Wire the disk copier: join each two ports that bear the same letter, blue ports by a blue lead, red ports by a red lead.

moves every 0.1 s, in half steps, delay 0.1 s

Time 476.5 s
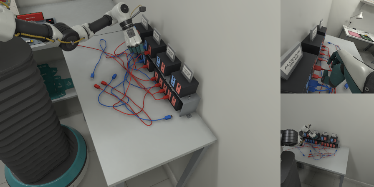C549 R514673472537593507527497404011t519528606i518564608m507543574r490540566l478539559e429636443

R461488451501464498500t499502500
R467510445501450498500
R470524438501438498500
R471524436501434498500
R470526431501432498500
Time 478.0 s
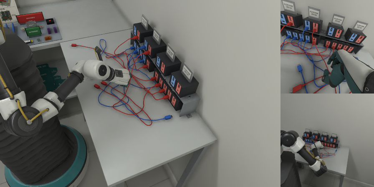C549 R488688432492592539596496529009t518530607i518564608m507543574r490540566l478539559e416650346

R458528531501432503500
R460526539501434503500
R462528540501440503500
R473534531502458501500
R486538518500478500500
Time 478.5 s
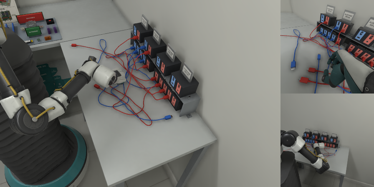C549 R477696439471591529566497575009t518530607i518564608m507543574r490540566l478539559e422647345

R494530506500492500500
hold
R499502502
hold
hold
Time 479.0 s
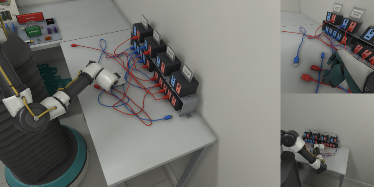C549 R476701440469591528561496579009t518530607i518564608m507543574r490540566l478539559e421651350

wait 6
R501498503
hold
hold
hold
R484508511490496499500
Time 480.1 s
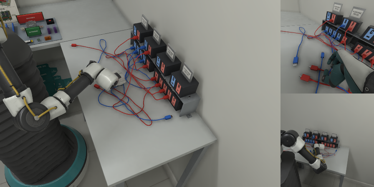C549 R476701441469591528561496579009t518530607i518564608m507543574r490540566l478539559e421651351

R467518523481494500500
R459524529479494499500
R465528524481494500500
R479530514488496498500
R492526506
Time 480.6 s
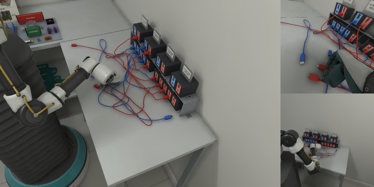C549 R469707445468594514558508581009t518530607i518564608m507543574r490540566l478539559e413659362

R500516500498500499500
hold
R503500497
R508500494i500501501
R513500494
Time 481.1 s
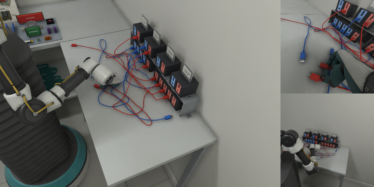C549 R469710445469594513557508582009t518530607i518564607m507543574r490540566l478539559e411661365

R513500494t500504500i500496501
R508502496t500505500
R503504499i500495500
R496504501i501495500
R491504501t500502500i501495500
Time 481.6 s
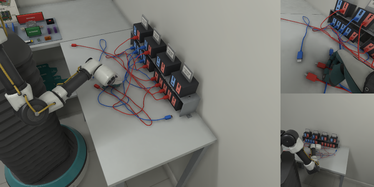C549 R471710444469594513557508582002t518534607i518560608m507543574r490540566l478539559e413660364

Ri501495500
R492504499t500497500i500495500
Ri500496501
Ri500496500
Ri500496500
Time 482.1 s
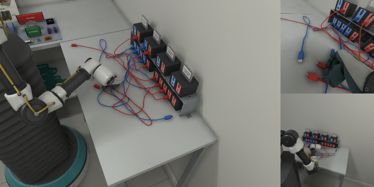C549 R471710444469594513557508581000t518533607i519553608m507543574r490540566l478539559e413661365

Ri500496500
Rt500502499i500499500
Rt501507498i501496498m500500498r500500499l501500499
R498496499t501511495i502493495m500500497r500500497l501500497
R498476499502500501500t501511495i502491495m500500497
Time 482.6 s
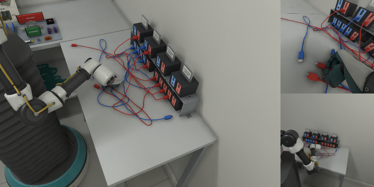C549 R470710444469594512557508581000t518534606i520550607m507543573r490540565l479539559e412661365

R505450497506506500500m500500497r500500497l501500497
R521430488520520498500t500507497i501494497m500500497r500500497l501501497
R536432474526534498500t500505498i501495498m500500497
R550458462520550498500t500506497i501495497m500500497r500500497l500500498
R560486457508562501500t501508497i502493496m500500497r500501497l500500498
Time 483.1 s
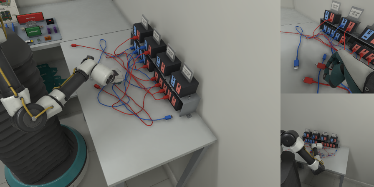C549 R476698441473592529570498572000t517535607i519550608m507544568r490540560l479540554e417654352

R567500455502570501500t501509496i502492495m500500497
R567504455498570499500t501510495i502491494m500500497r500501498l500501498
R569504455498572499500t501511494i502490493r500501498
R568506453498570499500t501512494m500501498l500501499
R570504453498572499500r500501499l500501499
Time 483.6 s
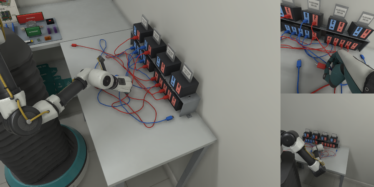C549 R493698430494591540598498521000t517535607i520550608m507544564r490541557l479540552e415652348

R568504453498570499500i502490493r499501499
R569504455498572499500
R569504455498572499500t501508496i501493495r500501499l500501500
R567502457500570500500t501506498i501495497
R567502457500568500500t501506497r500501500
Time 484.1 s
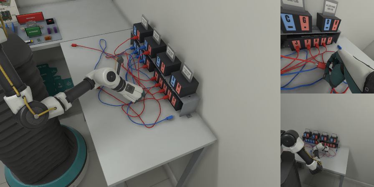C549 R512699418517592536592498461000t517535607i520550608m507545563r490542556l478542551e416657358

R569502457500570500500t501505498
R568502459499570502500m499500501r500500501l501499501
R567502461499568502500t501506497
R566504467498562499500t501507497i501493496
R565514481498546499500i502493495m500500501r500500501
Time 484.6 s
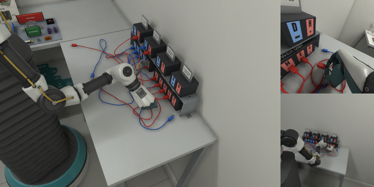C549 R530701406533592521555499416000t517535607i519551608m506545563r490543557l478541552e427658376

R559522498498528499500t501508496i502492495
R549524512t501509496i502492494
R533520515500504500500t501509495i502491494r500500499
R516510508t501510495
Rt501507496i502493495m500501499
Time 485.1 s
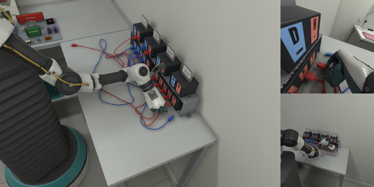C549 R543706407536592514539499408000t517535607i519550608m506544564r490543557l479541552e439651395

Rt501506497i501494496l500501499
hold
hold
hold
R497496501
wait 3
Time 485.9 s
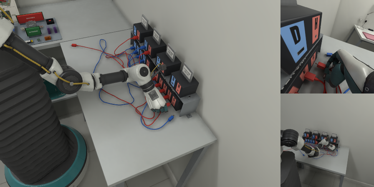C549 R543706407537592514539499408000t517535607i519551608m506545563r490543556l478542551e440651396

hold
hold
R496494499
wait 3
R500494500494502498500
R504492499492504498500
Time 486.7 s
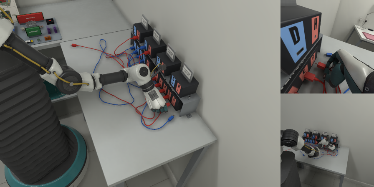C549 R543706406537592514539499408000t517535607i519551608m506545563r490543556l478542551e440651395

R504494501494502498500
R504496501
R503496503498500499500
R503494503
R503496503
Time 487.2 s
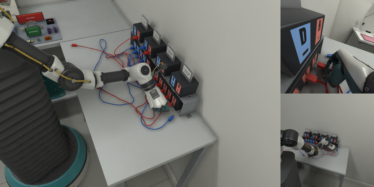C549 R545706407538592510538495408000t517535607i519551608m506545563r490543556l478542551e441650398

R504496501
R506494502
R504492501
R503490503
R501492503t501508496i501493495
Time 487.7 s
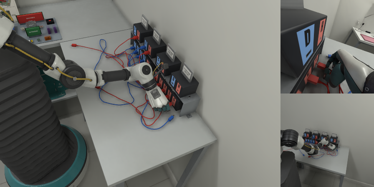C549 R546706407538592510538494408000t517535607i519551608m506545563r490543556l478542551e442648400

Ri502492494
Rt502510495i501490493r499501499
Rt501511495
Rt502511495i502489493
hold
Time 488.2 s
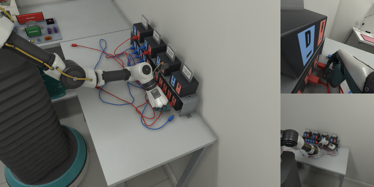C549 R546706407538592510538494408000t516536606i519551608m506545563r490543556l478542551e443648400

R503492503
R508490507
R513488511
R518488516
R521490519
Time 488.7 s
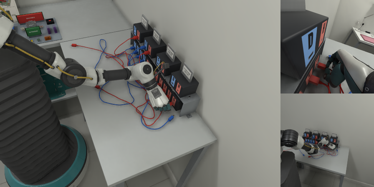C549 R546705407537592509537494407000t515536606i519551608m506545563r490543556l478542551e443647401

R524488523
R526486523
hold
R519486519
R512486514
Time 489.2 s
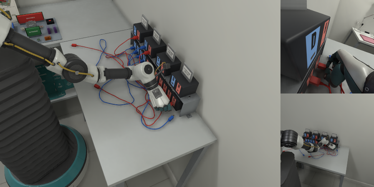C549 R547706407537593509537494407000t515536606i519551608m506545563r490543556l478542551e446644405

R506486508
R501486504
R499488504
hold
hold
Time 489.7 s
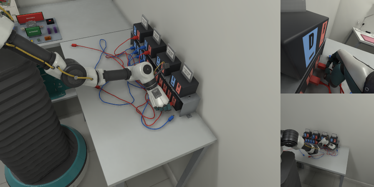C549 R547705407538592510538494408000t515536606i519551608m506545563r490543556l478542551e443647401

hold
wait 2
R504490508
R506488513
R513488517
R520488521
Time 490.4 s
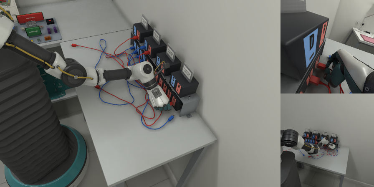C549 R547705407537592509537494407000t515536607i519551608m506545563r490543556l478542551e444647402

R528488524
R531486529
R525488525
R524488523
R517490514
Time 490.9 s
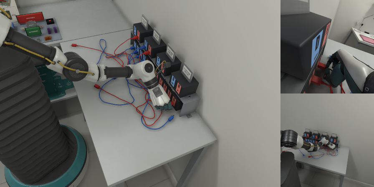C549 R547705408537593508537494407000t515536606i519551608m506545563r490543556l478542551e447643406

R506490508
R499490502
R496492499
R496492501
R496492501
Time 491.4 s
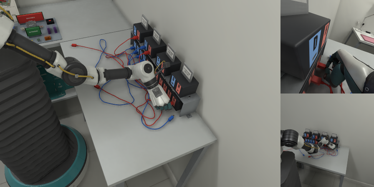C549 R547705408538592510538494408000t516536606i519551608m506545563r490543556l478542551e444647402

hold
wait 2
R497494501
Rt503511494
R497494501t503507496i502494495m500500502r500499502l500499501
Rt502500498i500505497m500500504r500498505l501498505
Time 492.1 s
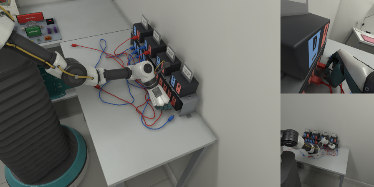C549 R547705408538592510538494408000t516536607i519551609m506545563r490543556l478542551e444647402

Rt501495501i498512499m500500508r501496507l501497506
Rt500494502i496512499r500498507l501498506
Rt500494501m500500505l500499504
Ri499503500m500499504r500501503
Rl500500502
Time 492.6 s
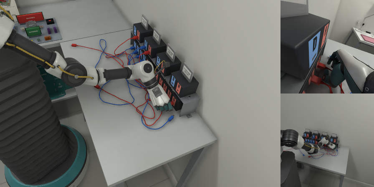C549 R547704408538592510538494408009t517530607i518564608m506545572r490540565l478539558e444647402

R496492499t500499499m500499501r500500501
R490480497m500499501
R484464492
R471448480t500501500
R461440464500496500500
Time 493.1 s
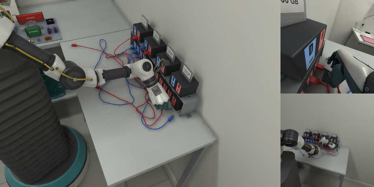C549 R546700407538592510538494408010t517529606i518564608m506543575r490540566l478539560e442648399

R472462432502484501500
R491490405504474499500
R506512399504472499500
R507518414504474499500
R504524451503484499500
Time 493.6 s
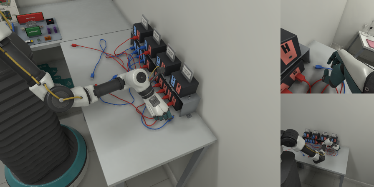C549 R542696388536592518552496415009t517530606i518564608m506543575r490540566l478539560e437651372

R499528479
R498520499
hold
hold
hold
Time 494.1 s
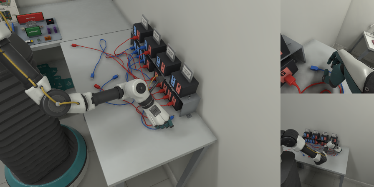C549 R543701384535591521556497417009t517530606i518564608m506543575r490540566l478539560e436649366

hold
R497496501
hold
hold
hold
R510500514497492501500
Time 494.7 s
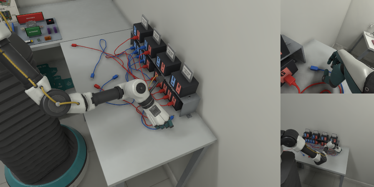C549 R543701384535591521556497417009t517530606i518564608m506543575r490540566l478539560e436649366

R524504529496484505500
R537508542494476506500
R537510542494476506500
R525518531494482504500
R513524517497490503500
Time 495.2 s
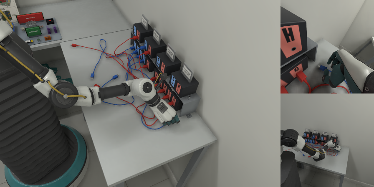C549 R550704391528593522569497427009t517530606i518564608m506543575r490540566l478539560e440649375

R506520502
R507508492
R509500486
R509498486
R511496487
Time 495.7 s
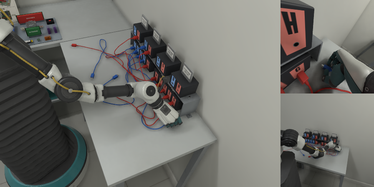C549 R552708391526594522571497429009t517530606i518564608m506543575r490540566l478539560e444647382

R510492489
R504480489501502498500
R495466490
R475466481504508495500
R457472471506516494500
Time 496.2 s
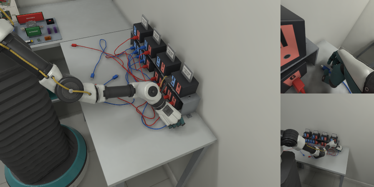C549 R554704388527594522570496429009t517530606i518564608m506543575r490540566l478539560e445646380

R449482469506518494500
R458484474506514494500
R473492485
R489494494
hold
